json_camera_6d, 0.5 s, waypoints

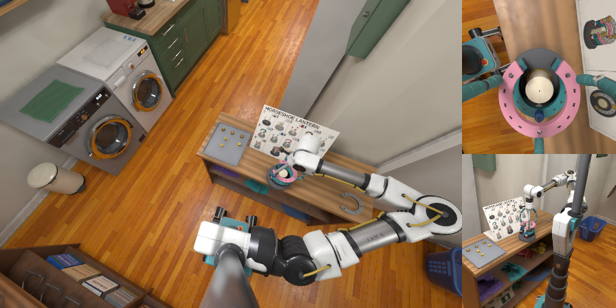R 299 94 915, 0 42 91, 92 -35 16, 122, tips 0 -67 199, 59 34 199, -58 34 200. Base. Camera 1014, -1 -42 -91
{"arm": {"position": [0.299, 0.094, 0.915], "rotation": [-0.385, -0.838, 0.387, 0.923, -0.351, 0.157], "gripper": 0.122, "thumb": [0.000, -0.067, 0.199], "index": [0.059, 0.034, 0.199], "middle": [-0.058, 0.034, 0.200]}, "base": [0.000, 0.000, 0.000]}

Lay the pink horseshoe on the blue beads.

{"arm": {"position": [0.299, 0.104, 0.936], "rotation": [-0.385, -0.838, 0.387, 0.923, -0.352, 0.156], "gripper": 0.107, "thumb": [0.000, -0.044, 0.200], "index": [0.028, 0.015, 0.198], "middle": [-0.028, 0.016, 0.199]}, "base": [0.000, 0.000, 0.000]}
